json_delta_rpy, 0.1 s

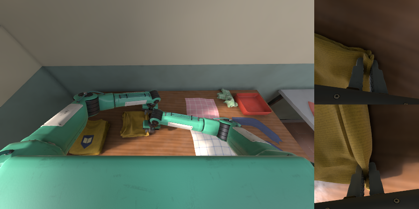R 418 68 800, -3 32 -95, 8 -94 -32, 9. L 567 83 801, -3 31 -95, 9 -95 -31, 11. Base. Head 0 54. Camera 127 -1 1538, 58 0 -81, 0 -100 0

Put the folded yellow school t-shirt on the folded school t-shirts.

{"right": {"position": {"x": 0.0, "y": 2.5, "z": 6.7}, "grip": 0.07}, "left": {"position": {"x": 0.0, "y": 1.1, "z": 6.6}, "rotation": {"roll": -0.4, "pitch": 0.0, "yaw": 0.0}, "grip": 0.05}}
